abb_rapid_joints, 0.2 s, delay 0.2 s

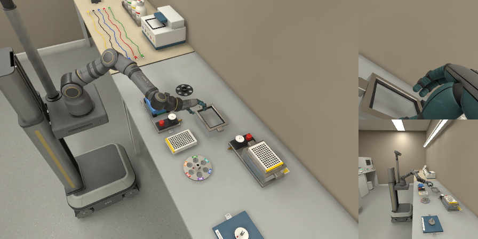R joints 10 56 -61 79 -57 -55 92, 568 -390 956, 51 -7 -86, 80 -33 50, 45, tips 13 10 105, 18 66 105, 3 69 105. Torso joints 475. Base. Camera 109 -1088 1820, 30 59 -75, 90 -44 1
MoveAbsJ [10.1,55.9,-61.4,79.3,-56.6,-55.0,92.2], vmax, fine, tool0;
g_MoveTo 44.8;
Set_thumb [13.1,10.1,104.5];
Set_index [17.8,66.4,105.1];
Set_middle [3.4,68.6,104.9];
Set_torso [475.0];
Set_base [0.0,0.0,0.0];

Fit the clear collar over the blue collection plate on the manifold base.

MoveAbsJ [28.6,68.5,-56.1,51.8,-56.8,-67.5,87.1], vmax, fine, tool0;
g_MoveTo 49.7;
Set_thumb [13.1,8.2,104.4];
Set_index [17.9,70.1,105.4];
Set_middle [3.4,70.1,105.2];
Set_base [0.0,0.1,0.0];
